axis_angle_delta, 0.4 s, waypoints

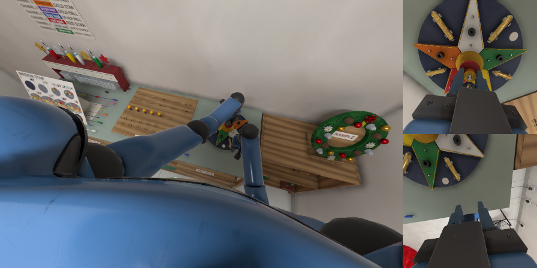R 411 -104 128, -1 0 -100, 0 -100 0, 37. L 608 -29 92, 0 0 -100, -73 68 0, 29. Base. Camera 90 17 881, 44 12 -89, 27 -96 0

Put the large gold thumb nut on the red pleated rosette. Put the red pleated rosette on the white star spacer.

right position: 0.0 0.0 0.0
left position: 0.0 0.0 -0.2; rotation: 0.00 0.01 -1.00 49.6; gripper: 0.0
base: 0.0 0.0 0.0
